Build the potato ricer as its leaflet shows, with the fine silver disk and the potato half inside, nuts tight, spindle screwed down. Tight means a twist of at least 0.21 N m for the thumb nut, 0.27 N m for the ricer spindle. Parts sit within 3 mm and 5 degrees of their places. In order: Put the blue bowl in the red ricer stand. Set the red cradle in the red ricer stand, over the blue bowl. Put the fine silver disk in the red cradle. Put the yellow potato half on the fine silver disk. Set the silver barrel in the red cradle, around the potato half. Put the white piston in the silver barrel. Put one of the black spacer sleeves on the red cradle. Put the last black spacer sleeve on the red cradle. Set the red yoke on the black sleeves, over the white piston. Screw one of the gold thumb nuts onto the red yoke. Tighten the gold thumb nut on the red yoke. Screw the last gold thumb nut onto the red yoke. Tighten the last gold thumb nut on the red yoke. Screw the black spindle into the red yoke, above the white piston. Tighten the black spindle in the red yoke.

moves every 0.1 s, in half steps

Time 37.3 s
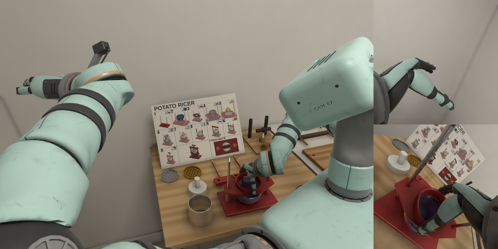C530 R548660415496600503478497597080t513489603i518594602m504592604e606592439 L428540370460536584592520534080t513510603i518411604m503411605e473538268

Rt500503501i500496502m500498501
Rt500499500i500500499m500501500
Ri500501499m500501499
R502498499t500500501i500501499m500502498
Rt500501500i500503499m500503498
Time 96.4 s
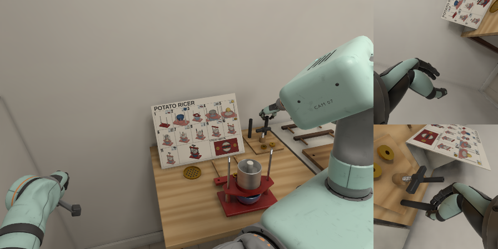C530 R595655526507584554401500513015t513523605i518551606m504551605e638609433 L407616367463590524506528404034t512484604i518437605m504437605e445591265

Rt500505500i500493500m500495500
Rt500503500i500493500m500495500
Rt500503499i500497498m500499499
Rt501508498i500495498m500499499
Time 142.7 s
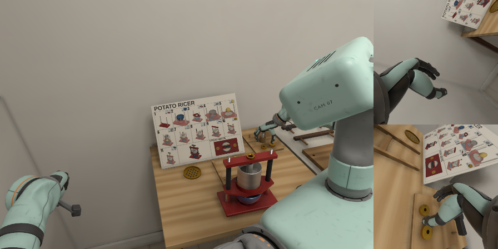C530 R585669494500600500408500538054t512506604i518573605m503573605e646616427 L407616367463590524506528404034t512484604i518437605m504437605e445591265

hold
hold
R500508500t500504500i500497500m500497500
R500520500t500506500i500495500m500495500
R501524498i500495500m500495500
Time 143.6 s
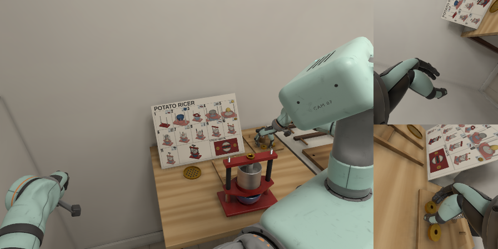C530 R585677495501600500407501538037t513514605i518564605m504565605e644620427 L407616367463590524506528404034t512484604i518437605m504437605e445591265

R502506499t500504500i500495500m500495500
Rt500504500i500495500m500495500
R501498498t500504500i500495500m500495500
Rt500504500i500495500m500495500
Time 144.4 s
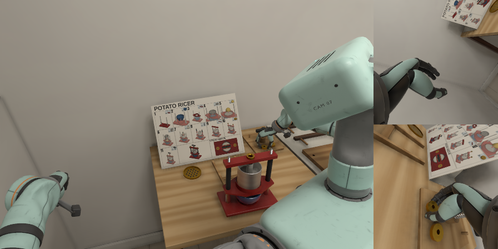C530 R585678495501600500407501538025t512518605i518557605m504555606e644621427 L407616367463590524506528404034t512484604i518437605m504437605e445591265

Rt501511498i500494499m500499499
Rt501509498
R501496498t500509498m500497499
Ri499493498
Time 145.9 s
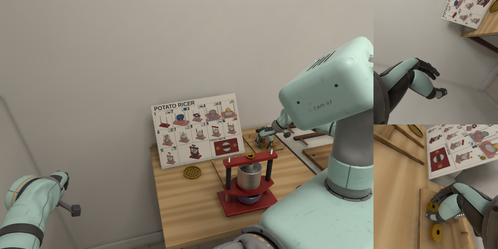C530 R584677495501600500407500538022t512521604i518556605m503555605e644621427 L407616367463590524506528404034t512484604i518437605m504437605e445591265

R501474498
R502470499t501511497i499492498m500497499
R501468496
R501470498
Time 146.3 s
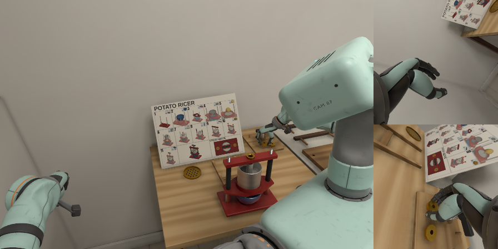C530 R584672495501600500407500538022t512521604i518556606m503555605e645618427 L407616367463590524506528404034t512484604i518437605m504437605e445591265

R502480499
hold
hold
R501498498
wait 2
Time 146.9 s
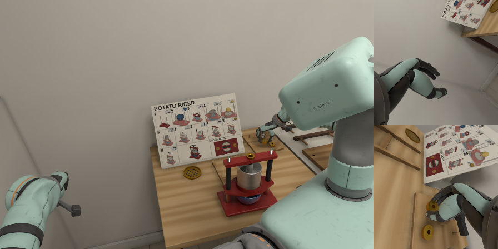C530 R585670495501600500407501538022t512521604i518556606m503555605e646617427 L407616367463590524506528404034t512484604i518437605m504437605e445591265

R499470496500486500500
R496442491500470500500
R488422478499456502500
R476410462499446502500
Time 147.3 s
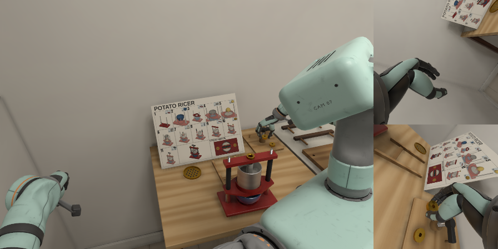C530 R583659492500600500402500518022t512521604i518556606m503555605e645611429 L407616367463590524506528404034t512484604i518437605m504437605e445591265

R467410449499442502500
R460418438498444501500
R455426431498448499500
R453432426498450499500
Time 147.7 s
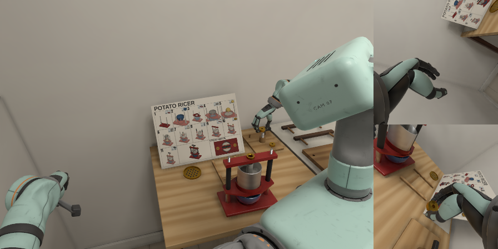C530 R575642480500600500403500476022t512521604i518556606m503555605e643603432 L407616367463590524506528404034t512484604i518437605m504437605e445591265

R450438421496450499500
R448444420496452501500
R445450417498452501500
R445454416498454499500
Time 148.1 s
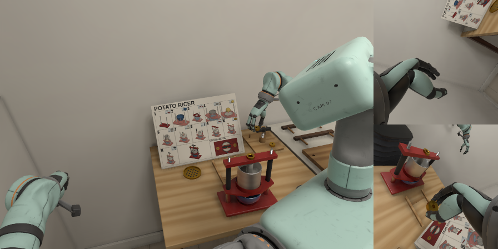C530 R563630462500600499418500443022t512521604i518556606m503555605e637598435 L407616367463590524506528404034t512484604i518437605m504437605e445591265

R446456414498454499500
R444460413498454501500
R442464412498452499500
R443468411498450499500
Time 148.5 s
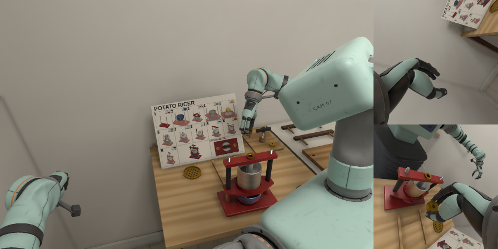C530 R551622444501600499443500418022t512521604i518556606m503555605e626594438 L407616367463590524506528404034t512484604i518437605m504437605e445591264

R443472411498450499500
R442476412498448499500
R445484416498444501500
R449490419498440501500
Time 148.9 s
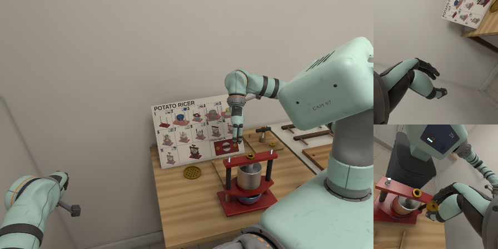C530 R538617424502600499481499402022t512521604i518556606m503555605e608591439 L407616367463590524506528404034t512484604i518437605m504437605e445591264

R456500429498438499500
R466508444500440500500
R479514463500444500500
R492518479500452500500
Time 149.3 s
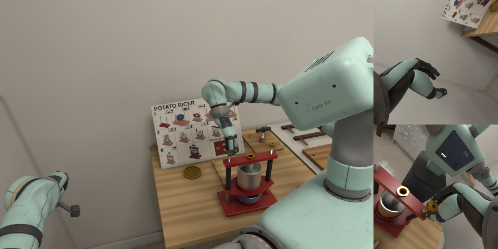C530 R529619412504600500527499404022t512521604i518556606m503555605e590586436 L406617367463590524506528404034t512484604i518437605m504437605e445590264

R500512492500472500500
hold
hold
hold
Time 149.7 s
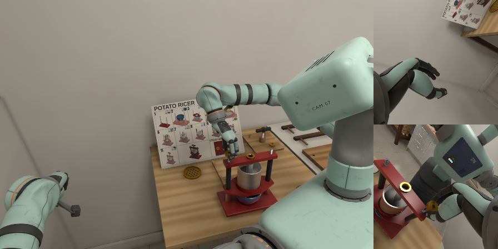C530 R529621411504600500539499408022t512521604i518556606m503555605e587584435 L407616367463590524506528404034t512484604i518437605m504437605e445590264

hold
hold
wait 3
R504502501499500502500
R505506504
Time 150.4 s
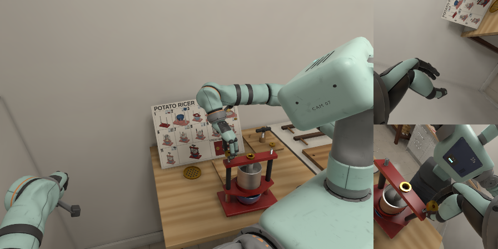C530 R529622411503600500539499408022t512521604i518556606m503555605e587585435 L407616367463590524506528404034t512484604i518437605m504437605e445591264

R505508504
R504508501
R502508499
R502508499
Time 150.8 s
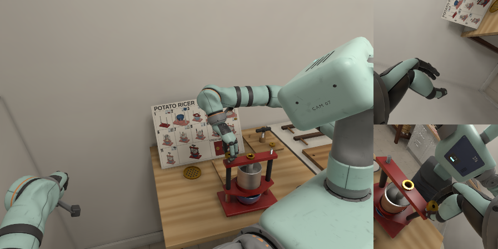C530 R529624412503600500539499408022t512521604i518556606m503555605e588586436 L407616367463590524506528404034t512484604i518437605m504437605e445591264

R504508499
R504508499
R502508499
R502506499
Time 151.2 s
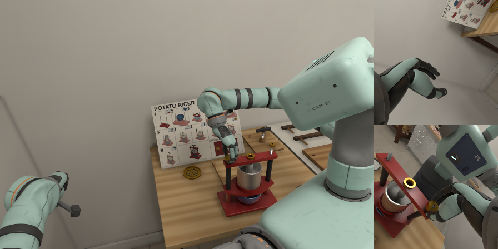C530 R529627412503600500539499408022t512521604i518556606m503555605e588588436 L407616367463590524506528404034t512484604i518437605m504437605e445591264

R504502499
hold
R502500499
hold
R504500499500506500500e502514501
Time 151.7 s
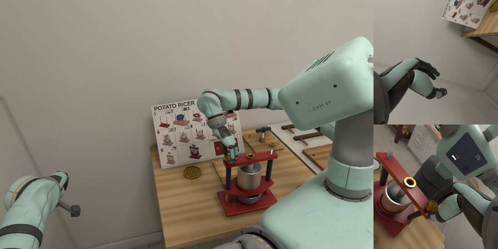C530 R529627412503600500538499408022t512521604i518556606m503555605e588588436 L407616367463590524506528404034t512484604i518437605m504437605e445591264

R502500499500538500500
R502500499502574501500
R504500499500588500500
R504500499499592502500
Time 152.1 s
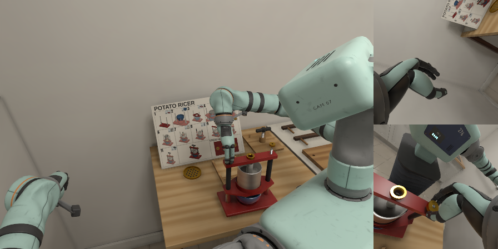C530 R529627412503600499485500401022t511521604i518556605m503555605e597598438 L407616367463590524506528404034t512484604i518437605m504437605e445591264

R502500499499592502500
R502500499499592502500e557556496
R504500499499592502500
R505500497498586501500
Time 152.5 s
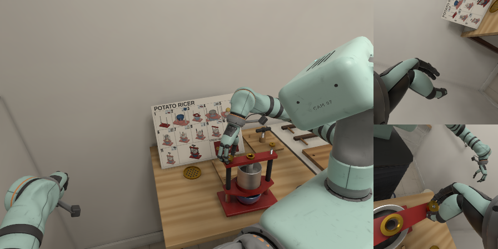C530 R529627411501600498425500433022t511521604i518555605m503555605e610609437 L407616367464590524506528404034t512484604i518437605m504437605e445591264

R503500497498552501500t504511498i499492498m500498500
R502500499499518502500
R502500499500504500500
hold
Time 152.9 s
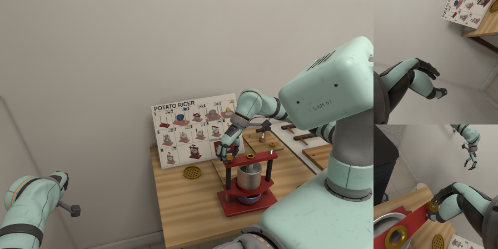C530 R529627411500600497416499446022t511520604i518555605m503555605e613612437 L407616367463590524506528404034t512484604i518437605m504437605e445591264

R502500499500502500500t503509498i500494498
R504500499500510500500t501503500i500498500m500499500
R505498497502518501500t500499500i500501500m500501500
R503498497504522501500i500501500m500502500
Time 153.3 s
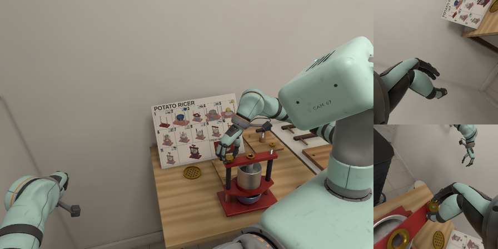C530 R529627411500600498411499454024t510519604i518556606m503556605e614612437 L407617367463590524506528404034t512484604i518437605m504437605e445591264

R502498499502522501500t501498500i500502500m500502500
R502496499502522501500t501498500i500503500m500503500
R501494498504522501500t501496500i500506500m500506500
R495494494t501497500
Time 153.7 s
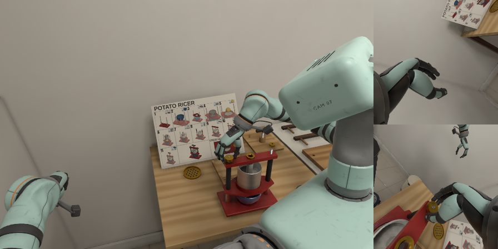C530 R528627411500600501405500469032t511516604i518561606m503560605e615612437 L407616367463590524506528404034t512484604i518437605m504437605e445591264

R491496489t501499500
R493498475500498500500t501501500i500501500
R502498463500494500500
R527498479500492500500t502505500
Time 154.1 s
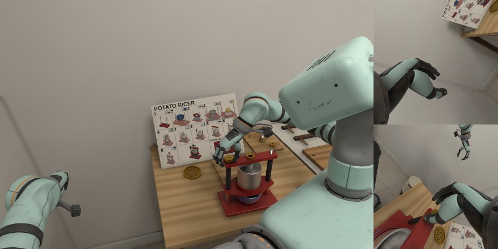C530 R528627406500600501406500466036t512514604i518563606m503563605e612612437 L407616367463590524506528404034t512484604i518437605m504437605e445591265

R547498503500492500500m501500500
R528498527498490499500
R494498544498490499500t500499500
R483498553500492500500t500499500
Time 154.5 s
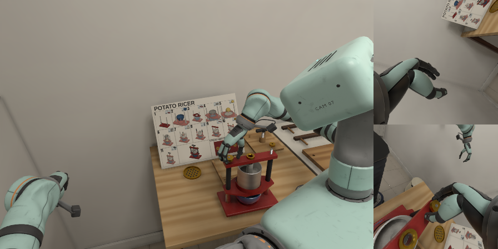C530 R531627412500600500409500460036t513516605i518564606m504565606e617612437 L407616366463590524506528404034t512484604i518437605m504437605e445591264

R487498552500492500500m499496499
R476498518502492501500i499496499
R465498477502494501500
R486496461502494501500i500499500
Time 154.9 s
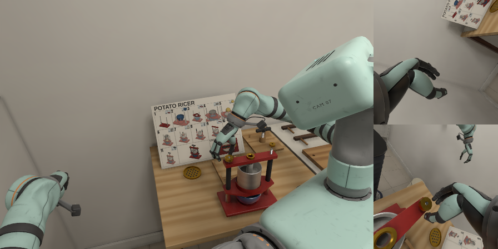C530 R525627414500600500411500455034t513516605i518562605m503562605e612610437 L407616367463590524506528404034t512484604i518437605m504437605e445591265

R516496459500492500500
R523496457500492500500
R519496456500492500500t505505500
R532498482500492500500t504507500
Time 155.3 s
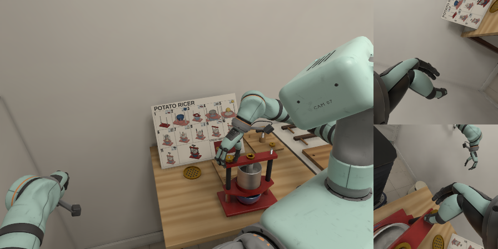C530 R529627406500600501414501449035t513514605i518562605m503562605e612611437 L407616367463590524506528404034t512484604i518437605m504437605e445590264

R544498513498492499500
R520498533498490499500t500501500
R486498542500492500500
R475500549500492500500m500499500
